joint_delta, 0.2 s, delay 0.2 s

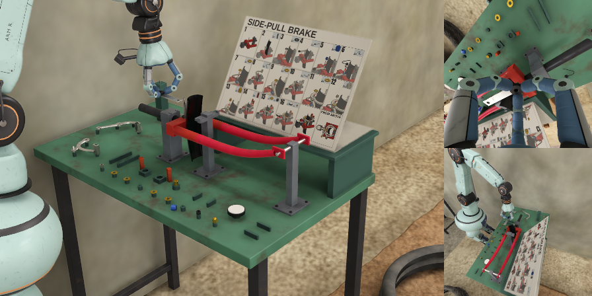R joints 19 7 109 -3 52 -25, 394 -161 216, 1 -11 -99, 99 14 0, 16, tips 0 -18 132, 12 7 131, -14 8 132. Torso joints 245. Base. Camera -912 -1121 826, 78 46 -43, 50 -87 -3

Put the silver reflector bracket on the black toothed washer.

R435570390465548575485t500507496i499496499m505492494
